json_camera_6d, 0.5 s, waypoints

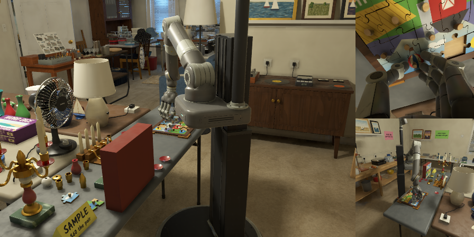R -56 -15 2056, -8 94 33, -70 18 -69, 25, tips 0 -26 176, 30 22 178, 0 23 178, -30 22 178. Base. Camera 722, -2 -94 -34
{"arm": {"position": [-0.056, -0.015, 2.056], "rotation": [0.706, 0.287, -0.647, -0.703, 0.175, -0.689], "gripper": 0.025, "thumb": [0.000, -0.026, 0.176], "index": [0.030, 0.022, 0.178], "middle": [0.000, 0.023, 0.178], "ring": [-0.030, 0.022, 0.178]}, "base": [0.000, 0.000, 0.000]}

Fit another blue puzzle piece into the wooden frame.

{"arm": {"position": [-0.058, -0.034, 2.046], "rotation": [0.709, 0.283, -0.646, -0.700, 0.177, -0.692], "gripper": 0.025, "thumb": [0.000, -0.025, 0.176], "index": [0.030, 0.022, 0.178], "middle": [0.000, 0.022, 0.178], "ring": [-0.030, 0.022, 0.178]}, "base": [0.000, 0.000, -0.001]}
